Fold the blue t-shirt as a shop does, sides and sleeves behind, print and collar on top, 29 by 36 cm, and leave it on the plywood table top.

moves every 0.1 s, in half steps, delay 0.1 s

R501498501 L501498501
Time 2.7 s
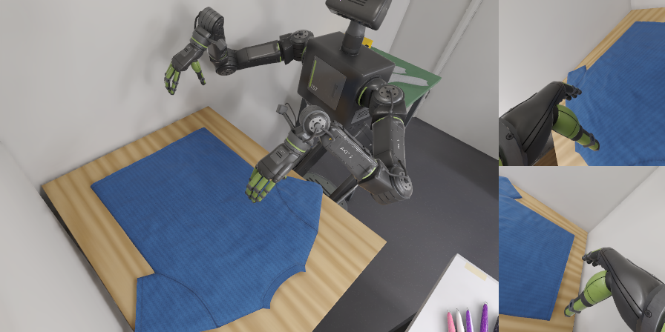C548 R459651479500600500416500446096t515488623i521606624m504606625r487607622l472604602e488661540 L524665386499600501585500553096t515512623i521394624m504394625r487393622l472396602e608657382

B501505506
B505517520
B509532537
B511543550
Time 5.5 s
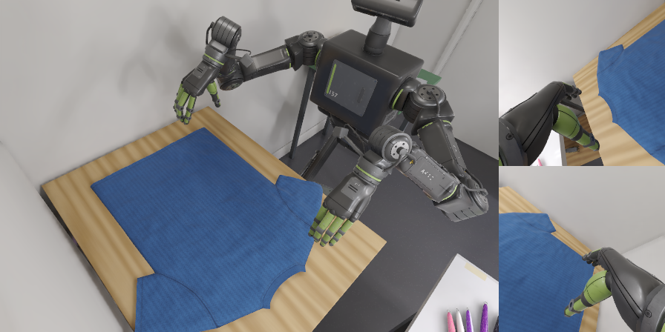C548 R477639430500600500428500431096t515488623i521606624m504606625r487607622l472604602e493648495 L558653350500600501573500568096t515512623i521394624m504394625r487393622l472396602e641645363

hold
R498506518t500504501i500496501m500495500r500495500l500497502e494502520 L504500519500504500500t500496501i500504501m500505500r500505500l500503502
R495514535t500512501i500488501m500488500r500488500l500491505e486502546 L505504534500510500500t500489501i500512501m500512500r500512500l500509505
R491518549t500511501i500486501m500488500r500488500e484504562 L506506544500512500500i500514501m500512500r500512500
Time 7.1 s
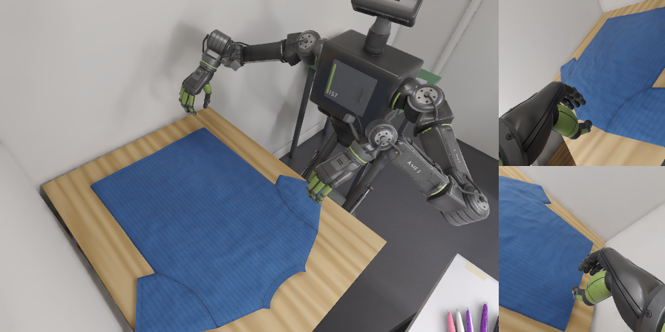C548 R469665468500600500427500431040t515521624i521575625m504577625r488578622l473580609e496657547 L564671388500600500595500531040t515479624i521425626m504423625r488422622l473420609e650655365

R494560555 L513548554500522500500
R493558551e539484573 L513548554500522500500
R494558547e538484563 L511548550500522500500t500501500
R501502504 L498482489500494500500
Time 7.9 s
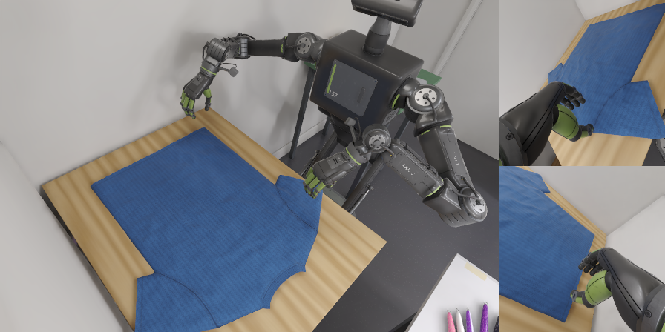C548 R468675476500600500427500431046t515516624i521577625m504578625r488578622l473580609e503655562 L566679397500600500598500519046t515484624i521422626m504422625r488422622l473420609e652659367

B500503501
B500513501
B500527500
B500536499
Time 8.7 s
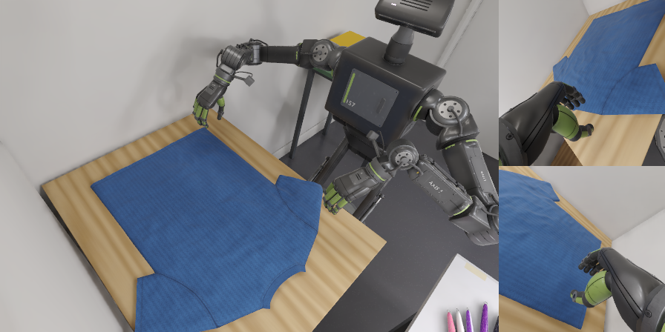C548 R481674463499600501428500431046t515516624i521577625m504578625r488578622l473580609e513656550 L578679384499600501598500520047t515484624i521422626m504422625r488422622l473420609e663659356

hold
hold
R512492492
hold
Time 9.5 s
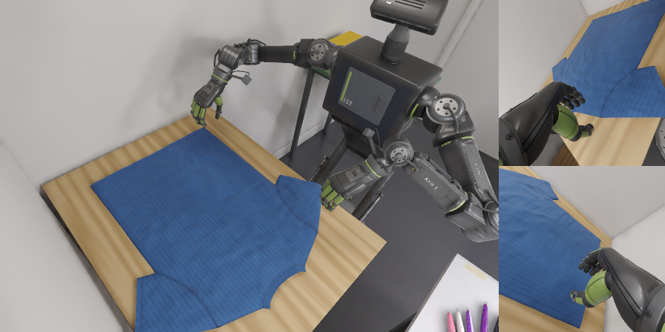C548 R479675465500600500427500431046t515516624i521577625m504578625r488578622l473580609e513656551 L576679386500600500598500520047t515484624i521422626m504422625r488422622l473420609e662659356

R495504515 L501502516500504500500
R489510529 L499508531500506500500
R483518541 L497514544500508500500
R480524546e526472545 L497518549500510500500
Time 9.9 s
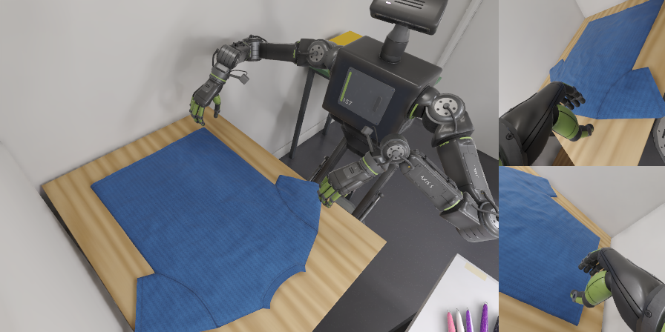C548 R477676469500600500427500431046t515516624i521577625m504578625r488578622l473580609e515653555 L575679389500600500599500517047t515484624i521422626m504422625r488422622l473420609e660660356

R479528550e529486539 L497524552500512500500
R480534549e532514531 L494530552500512500500
R482540548 L494536552500514500500
R482546548 L494540552499514501500
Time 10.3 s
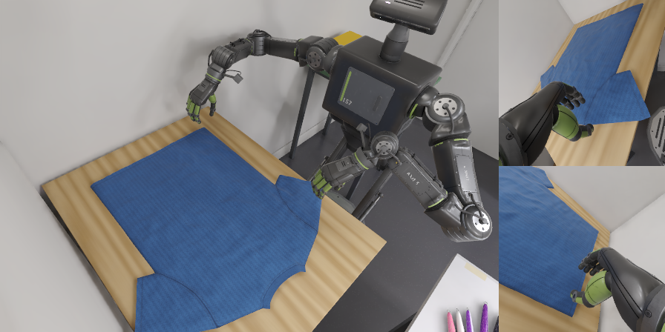C548 R472684480500600500427500431046t515516624i521577625m504578625r488578622l473580609e521651563 L574686402500600500600500508047t515484624i521422626m504422625r488422622l473420609e654666358

R483548543 L494542547500514500500
R488550539500502500500 L493544542500514500500
R491550531 L495546535500514500500
R492550527 L496546531501512501500
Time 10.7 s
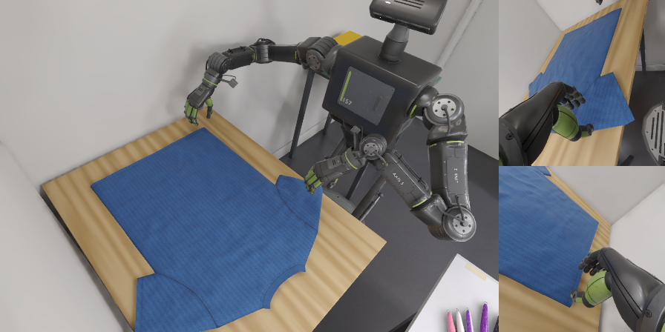C548 R468693489500600500427500432046t515516624i521577625m504578625r488578622l473580609e528661565 L572694411500600500600500498047t515484624i521422626m504422625r488422622l473420609e650673362

R495548521 L495546524501510501500
R498546516 L495544518500508500500
R498542513 L497542514500506500500
R500534508 L497534511499504501500
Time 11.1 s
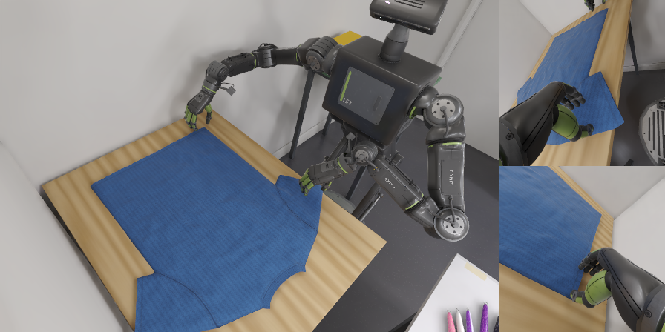C548 R466706494501600500427500432046t515516624i521577625m504578625r488578622l473580609e533666566 L571706417500600500599500490047t515484624i521422626m504422625r488422622l473420609e651678366

R501520504 L500520506
L501504501501502501500
hold
L501498499500500500500
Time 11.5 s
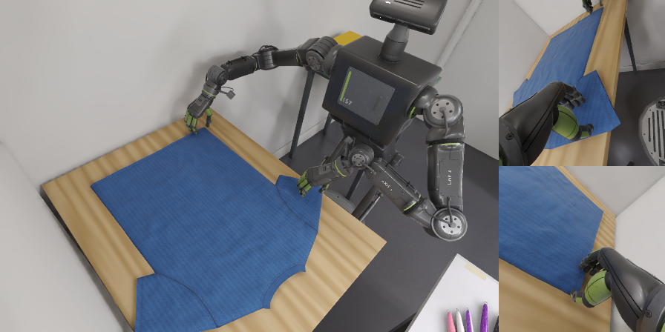C548 R466710495500600500427500432046t515516624i521577625m504578625r488578622l473580609e535668566 L570709418500600500599500488047t515484624i521422626m504422625r488422622l473420609e652680367

hold
hold
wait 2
R501496499 L503498497
R503494497
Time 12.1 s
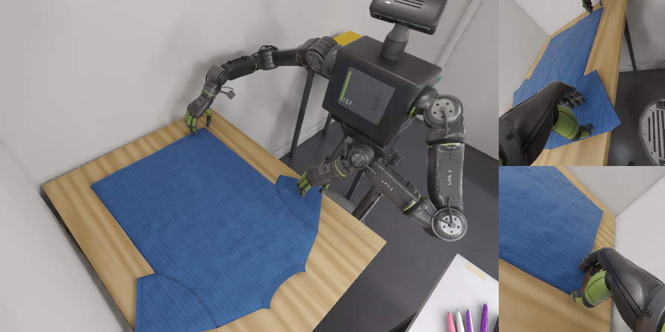C548 R466710495500600500427500432046t515516624i521577625m504578625r488578622l473580609e535668566 L570709418500600500599500488047t515484624i521422626m504422625r488422622l473420609e652680367

hold
L503498500
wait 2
R501500499 L501500499
R501504499 L504504499
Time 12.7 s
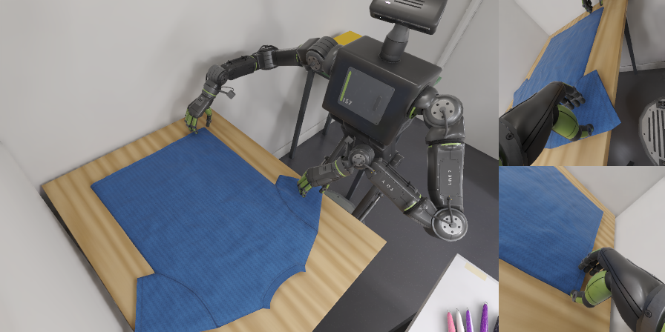C548 R466709495500600500427500432046t515516624i521577625m504578625r488578622l473580609e534668566 L570709418500600500599500488047t515484624i521422626m504422625r488422622l473420609e652680367

R501508499 L504510499
R500508497 L504510499
R500508497499498501500 L504510499
R500508497 L504510499
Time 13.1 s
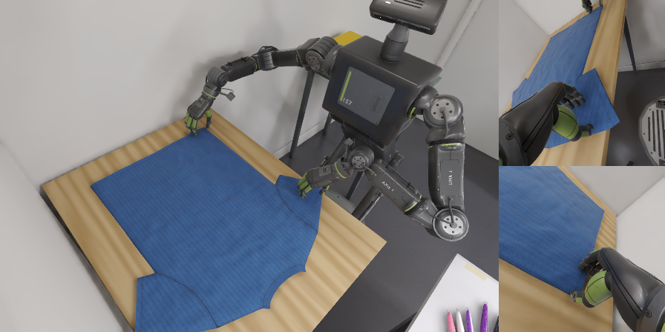C548 R466711494500600500427500432046t515516624i521577625m504578625r488578622l473580609e535669566 L571711418500600500599500488047t515484624i521422626m504422625r488422622l473420609e653681368

R500510497 L504510499
R499508499 L504510499
R500506497 L504508499503500500500
R501504499
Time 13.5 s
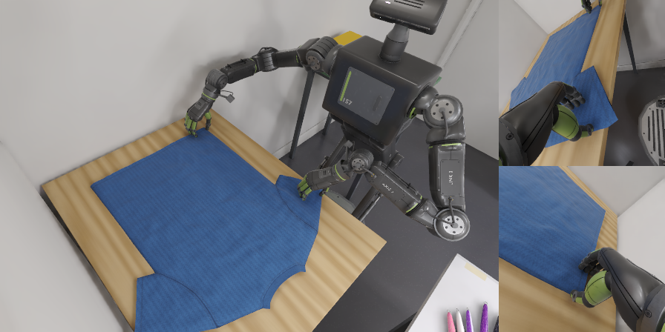C548 R465714494500600499427500431046t515516624i521577625m504578625r488578622l473580609e535670565 L571714418500600500599500488047t515484624i521422626m504422625r488422622l473420609e655681368

L501500499500500500500
hold
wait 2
Ri500501500m500501501 L501500499
R503504500 L501502499
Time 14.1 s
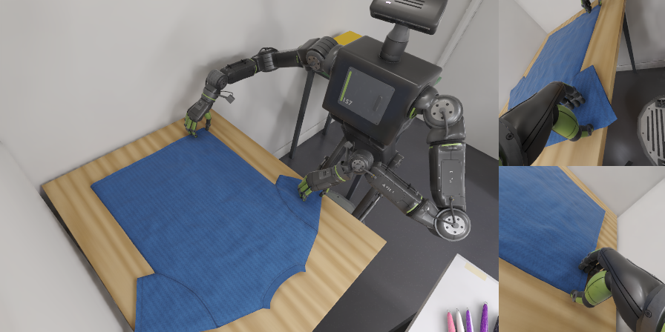C548 R465714494499600499427499431046t515516624i521577625m504577625r488578622l473580609e535670565 L572714418500600500599500488047t515484624i521422626m504422625r488422622l473420609e655681368

L501506499
L500506500
L501506499
Li500499500
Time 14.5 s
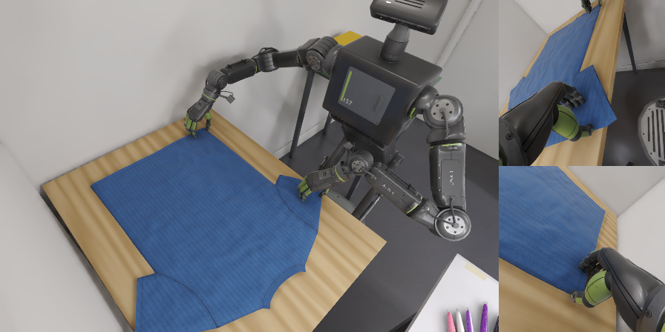C548 R465714494499600499427499431046t515516624i521578625m504577625r488578622l473580609e535670565 L571715418499600500599501488046t515484624i521423626m504423625r488422622l473420609e655681368

Rm500502501
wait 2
R503506500
R503506500499500501500 L503506500500500503500m500499501
R503506500496500504500 L504506499501500504500i501498500
Rm499502501
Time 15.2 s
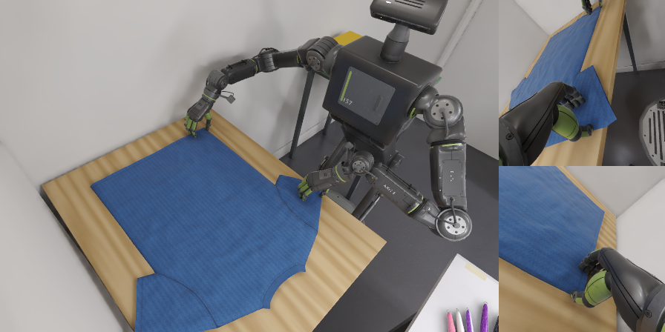C548 R465714494498600498427497431046t515516624i521578625m504577625r488578622l473580609e536671565 L572715418497600500599503488046t515484624i521423625m504422625r488422622l473420609e656682369

L501506499501500501500
hold
Li499500500
Li499501500
Rt500500501m500502500
hold
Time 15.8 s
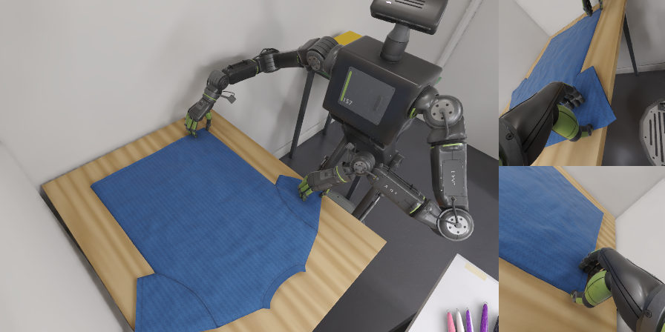C548 R465714494497600497427496431047t515516624i521578625m503578626r488578622l473580609e536671565 L572715418496600501599504488047t515484624i521422625m504422626r488422622l473420609e658682369

Rm501501500
Rt500505500i500495500m501495500r500495500l500495500 Lt500496500i500505500m500506499r500505500l500505500
R499506499501500499500 L499506499499498499500
R497506497i500495500m500495500r500495500l500495500 L497506500i500505500m500506500r500505500l500505500
R496506496t500505500i500495500m500495500r500495500l500495500 L496504498501500499500t500495500i500505500m500505500r500505500l500505500
R497504494t500505500i500495500m500495500r500495500l500495500 L496504498i500505500m500505500r500505500l500505500
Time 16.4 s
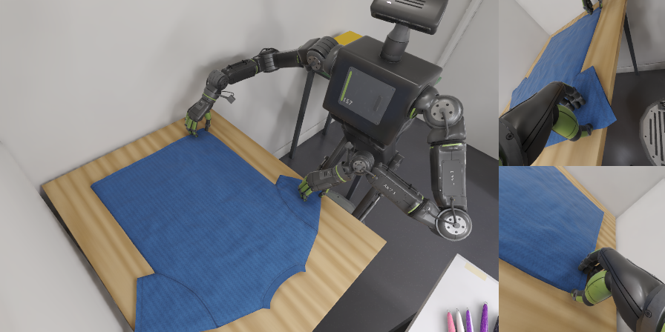C548 R465714493498600498427497431040t515519625i521573625m504574625r488573622l472576609e536671565 L571715418497600500599503489041t514483624i521426625m504428625r488427622l473424609e656682369

R499506496t500505500i500495500m500495500r500495500l500495500 L494506500500500500500t501496500i500505500m500505500r500505500l500505500
R497506497t501506500i500495500m500495500r500495500l500495500 L494506500t501495500i500505500m500505500r500505500l500505500
R497506497t501506500i500495500m500495500r500495500l500495500 L496506498i500505500m500505500r500505500l500505500
R496504496t501506500i500495500m500495500r500495500l500495500 L496506498t500495500i500505500m500505500r500505500l500505500
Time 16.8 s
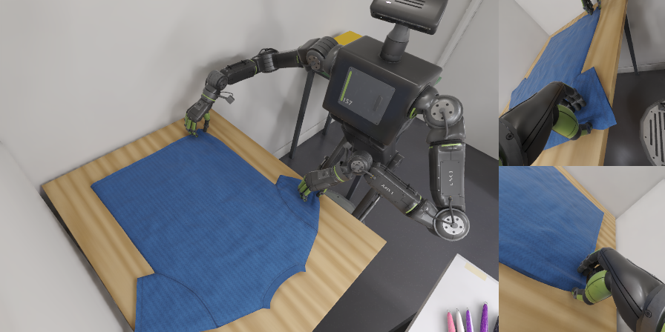C548 R464714493498600497427497431031t514522625i521568625m504568625r488567622l472569609e535671564 L570715418497600500599503488032t515480624i521432625m504433625r488433622l472431609e655682369

R496506496t500507500i500495500m500495500r500495500l500495500 L496506498t500495500i500506500m500505500r500505500l500505500
R496506496t500507500i500495500m500495500r500495500l500495500 L496506498t500495500i500506500m500505500r500505500l500505500
R499506496t500507499i500495500m500495500r500495500l500495500 L496506498t500494500i500506500m500505500r500505500l500505500
R499506496t500507499i500494500m500495500r500494500l500495500 L496506498t500494500i500507500m500505500r500505500l500505500
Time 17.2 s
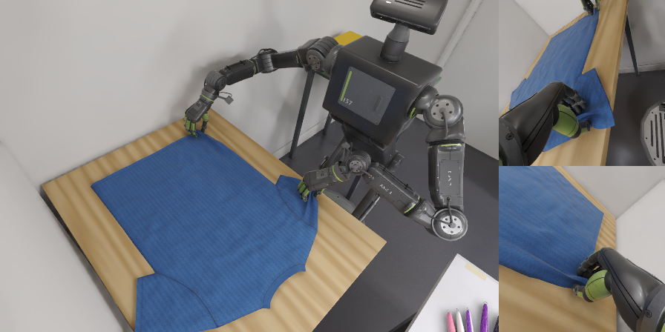C548 R463714492498600497427496431020t515528625i521562625m504563625r488562622l472564609e534671564 L569715418497600501599503488023t515476624i521437626m504438625r488438622l472436609e654682369

Rt500506500i500494500m500495500r500494500l500495500 L497506500t500494500i500507500m500505500r500505500l500505500
R499504499t500505500i500494500m500495500r500494500l500495500 L499506499t501494500i500507500m500505500r500505500l500505500
R500506497t500506500i500493500m500495500r500494500l500495500 Lt501494500i500508499m500506500r500505500l500505500
Rt500508499i500493499m500495500r500494500l500495500 L501506499t500494500i500508499m500506500r500506500l500505500
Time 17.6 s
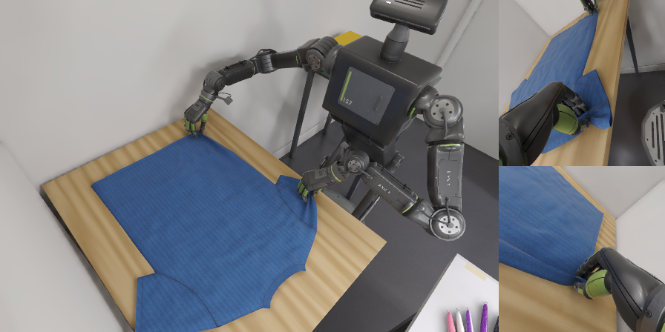C548 R462714491497600497427496431008t515534625i521556626m504557626r488554622l472557609e533671563 L567715418497600501599503488010t515469625i521444626m504444626r488445622l472443609e653683369

Rt500508499i500493498m500495500r500495500l501494500 Lt500493500i500508498m500506500r500506500l500505500
Rt500503499i500494498m500495500 Lt500492499m500506499l500505500
R501506501i500497499 Lt501492498m500503499
Rt501517495i499491497m500496498 Lt503475491i498514494m501507496
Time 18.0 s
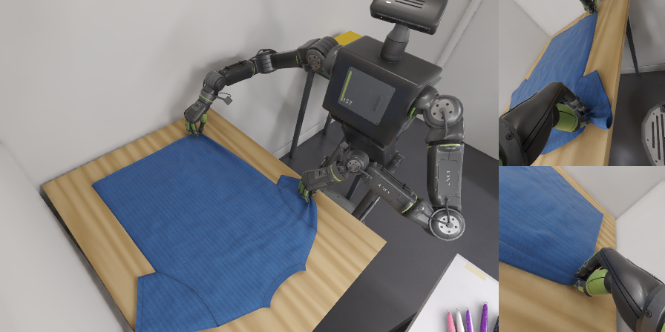C548 R462714491497600497427496431002t515536626i522552626m504553626r488547622l472550609e533671563 L567715419497600501599503488002t514467626i521449626m504449627r487452622l472449609e652683369

Rt503533486i498484493m500493495 Lt505461482i497521490m501511494
Rt506545475i497476488m500490493 Lt507455475i498526486m501514492
Rt506545475m501489494
Ri500475487
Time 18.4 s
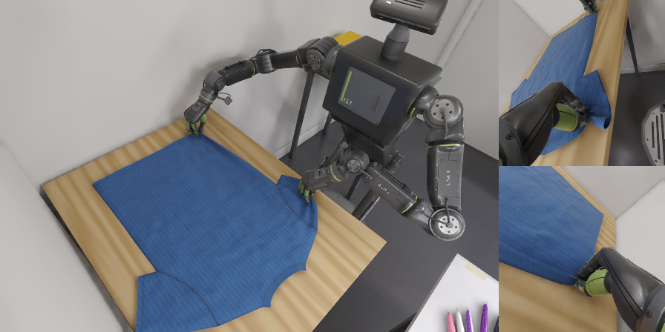C548 R462714491498600497427496431000t514537625i518552626m503552625r488547622l473549609e533671563 L567715419497600501599503488000t514464625i521449626m504450626r487452622l472451609e652683369

hold
R503506500501500499500t506544475m500488494
R503504500 L501502499
R501500499 L500496497
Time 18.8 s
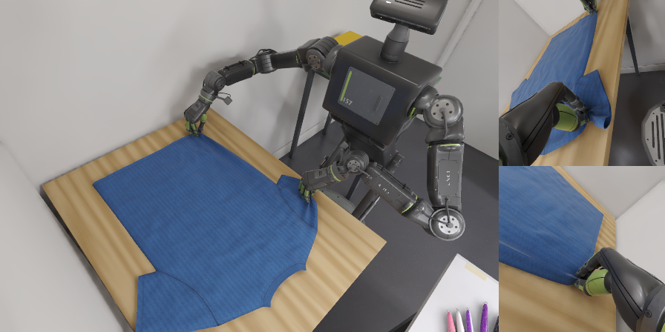C548 R462714491497600497427496431000t515538625i521552626m505553625r488547622l473549609e533671563 L567715418497600500599503488000t515464625i521449626m506450626r487452622l472451609e653683369

R500496497501500499500 L497486494
R500490497503500497500 L495474491500498497500
R497486497 L495468491
R497482497503502500500i497474487 L493464490499498499500
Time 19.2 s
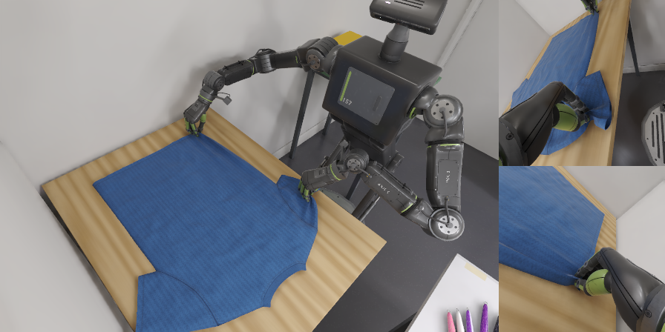C548 R462713490498600498427498431000t515539625i521552626m503553625r488547622l473549609e532670562 L567713418498600500599502488000t515464625i521449626m506450626r488452622l472451609e651682368

R499480496503502500500 L493464490499498499500
R499482496501500499500 L495466491501498499500
R499484496501500499500 L496468493501498499500
R499486499501500499500 L496472493499498499500
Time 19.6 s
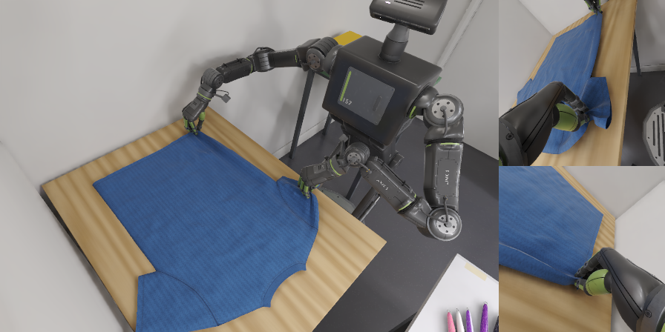C548 R461710490500600500427500432000t515539625i521552626m502552625r488547622l473549609e529668562 L565705415500600500600500490000t515463625i521449626m506450626r488452622l472451609e646679367

R499488499m502488494 L497478494499498499500
L500488497
Rt506543475
Rt506543475
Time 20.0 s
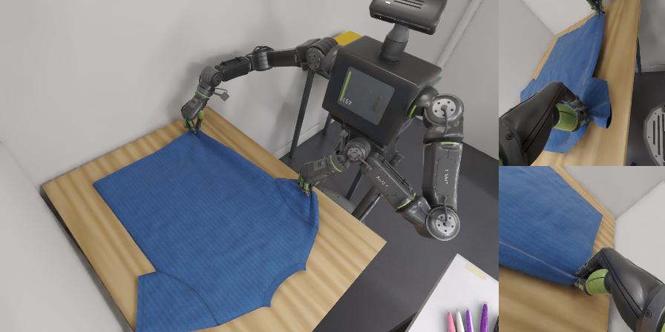C548 R460708489501600501427501432000t515540625i521553626m502550624r488547622l473549609e528667561 L564700414501600500600499491000t515463625i521449626m506450626r488452622l472451609e644677366

hold
hold
Ri496472486
hold
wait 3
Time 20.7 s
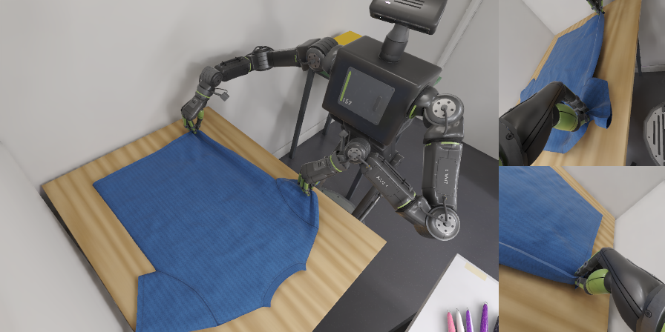C548 R460708489500600501427501432000t515542624i523554627m502549624r488547622l473549609e528667561 L564700414501600500600499491000t515463625i521449626m506450626r488452622l472451609e644677365

R500494497501500499500 L495488494501498499500
R499490496503500497500 L485478487500496497500
R495488494504500496500 L477470481499494496500
R493488493504500496500m503491495 L474468478499492493500
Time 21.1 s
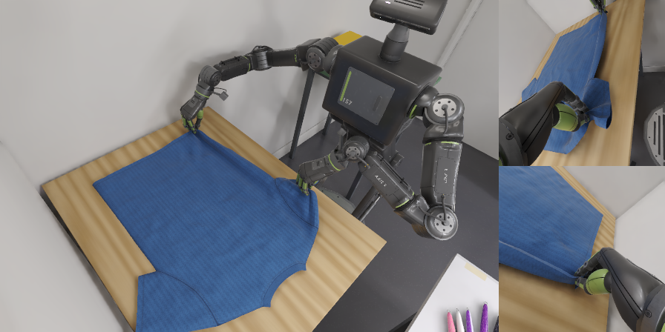C548 R460707489502600502427502432000t515542624i523554627m502549624r488547622l473549609e527667561 L562698413502600500600498493000t515464625i521449626m506450626r488452622l472451609e641676365

R492488491504500496500 L471466475499492493500
R492488491506500495500 L468466472500492494500
R490488490506500495500 L466468469502492493500
R490488490507502493500 L463472466500490492500
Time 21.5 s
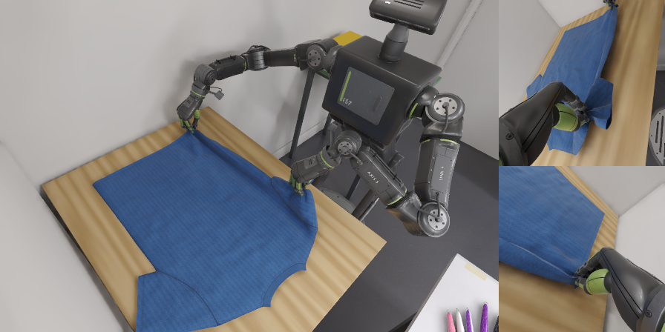C548 R458705487506600505427508432000t516542624i523554627m504550624r488547622l473549609e523665557 L555692408507600500600493499000t515464625i521449626m506450626r488452622l472451609e633671364

R489490488507500493500 L461474465499488490500
R489490488507500493500 L461478465499486490500
R490492490507500493500 L463482466502486490500
R490492490506500495500 L464484468502488490500
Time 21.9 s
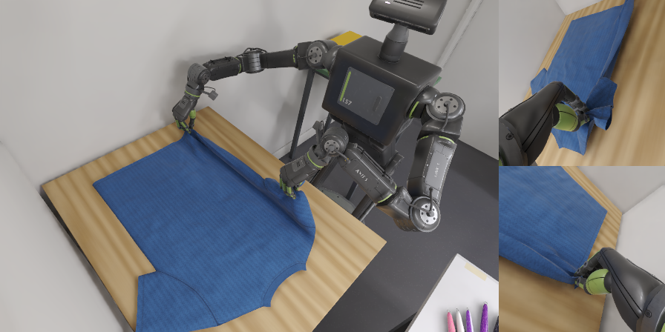C548 R456704485511599511428515433000t516542624i523554627m504550624r488547622l473549609e518665551 L547686400515599501599485507000t515464625i521449626m506450626r488452622l472451609e623666364

R490494490506500495500 L468486469500488492500
R492494491506500495500 L470488471499490493500
R493494493504500496500 L474494475500492494500
R496494493503500497500 L481496480502492496500
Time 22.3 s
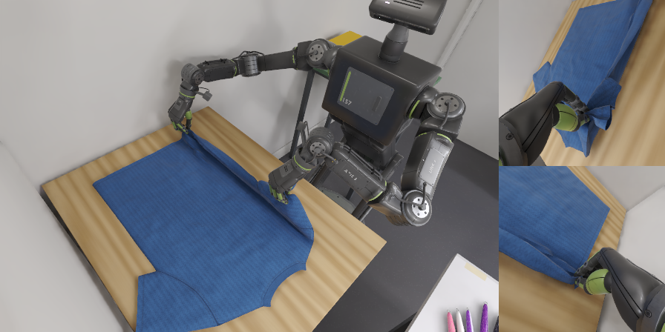C548 R453703483516597515429523434000t516542624i523554627m504550624r488547622l473549609e514665545 L538684393522597504596478516000t514464625i521449626m506450626r488452622l472451609e616661366

L490496487
L499496496
hold
hold
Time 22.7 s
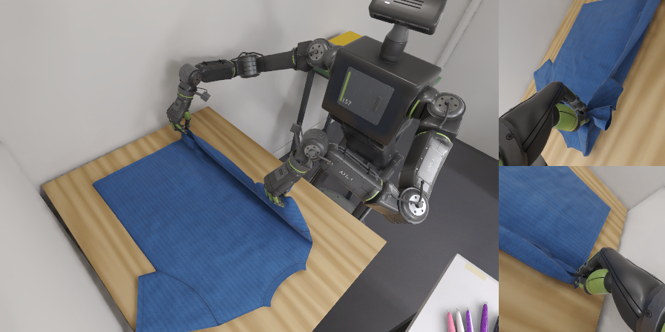C548 R452703482517597516429524434000t516542624i523554627m504550624r488547622l473549609e513666543 L536683391523597505595476519000t514464625i521449626m506450626r488452622l472451609e614660367

hold
L503498500499500499500
R503498500501500499500
R504498502 L504498502
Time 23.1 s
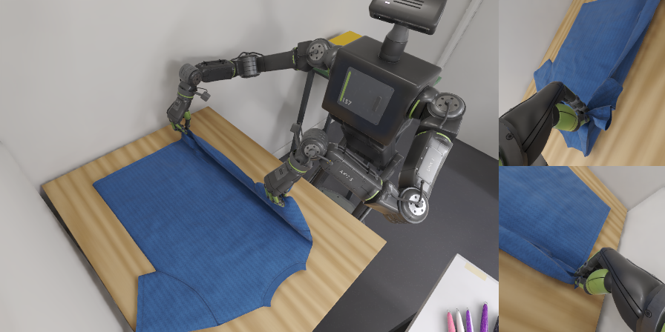C548 R452703482517597516429524434000t516542624i523554627m504550624r488547622l473549609e513666543 L536683391524597505595476519000t514464625i521449626m506450626r488452622l472451609e614660367

R507498504 L508498503 B502500500
R510496507 L511498506 B505500500
R511496509 L513498507 B507500500
R512498510 L514500509 B509500500
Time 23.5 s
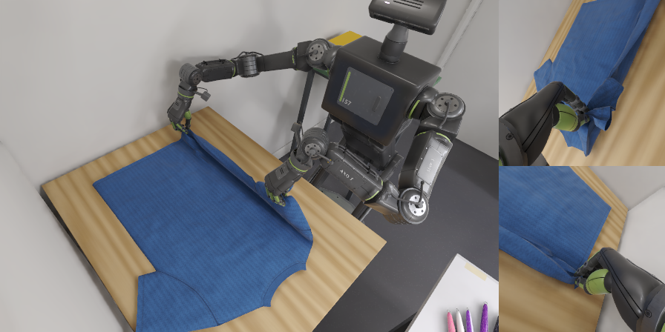C548 R453703482518597517429524434000t516542624i523554627m504550624r488547622l473549609e513665543 L536683391524597504595476519000t514464625i521449626m506450626r488452622l472451609e613660366

R518498513e508488526 L518498513 B511499499
R521496513 L521498516 B512499499
R522498518 L522498518 B513500499
R523498519 L525498518e510502496 B514500500
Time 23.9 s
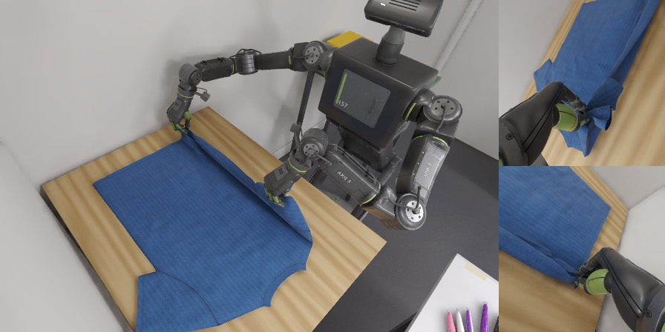C548 R452703482518597517429525434000t516542624i523554627m504550624r488547622l473549609e511663545 L536684391524597504595476519000t514464625i521449626m506450626r488452622l472451609e611661363

R525496518 L528498518e510500496 B515499499
R526496519 L526498519e510504496 B516499499
R525498521 L525498521 B516499499
R525498521 L525498521 B515500500
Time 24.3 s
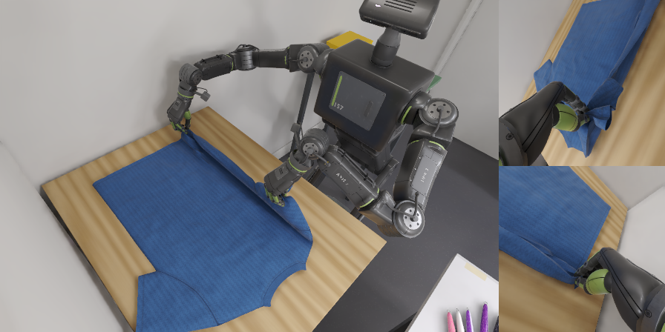C548 R452703482518597517429525434000t516542624i523554627m504550624r488547622l473549609e509660548 L536684391524597504595476518000t514464625i521449626m506450626r488452622l472451609e608662358

R526496519e516488526 L526498519 B515500500
R525496518 L526498519500498500500 B515499499
R524496516 L524498516 B514499499
R519498515 L518498516 B512500499
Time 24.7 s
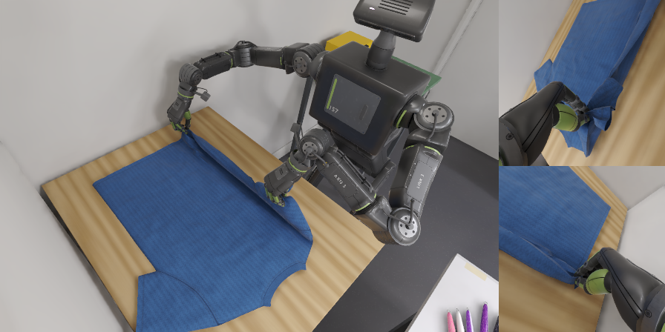C548 R452703482518597517429524435000t516542624i523554627m504550624r488547622l473549609e508657549 L536683391524597504595476519000t514464625i521449626m506450626r488452622l472451609e604663353

R518498513 L519498515 B511500500
R518496510500498500500 L519498512 B509499500
R515498510 L515498508 B507499500
R510498507 L510496507 B505500499
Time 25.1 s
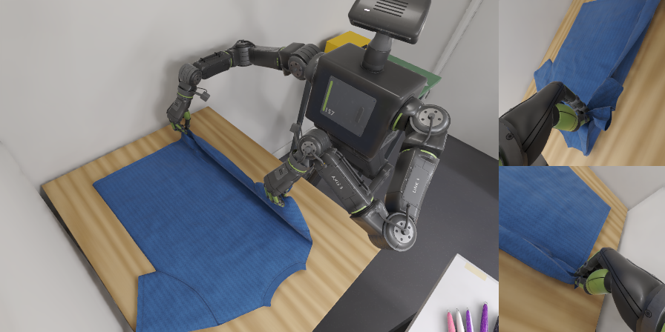C548 R452703482518597517429525434000t516542624i523554627m504550624r488547622l473549609e507656550 L536684391524597504595476519000t514464625i521449626m506450626r488452622l472451609e601664350

R507496504 L507496504 B503500500
hold
hold
R504498502
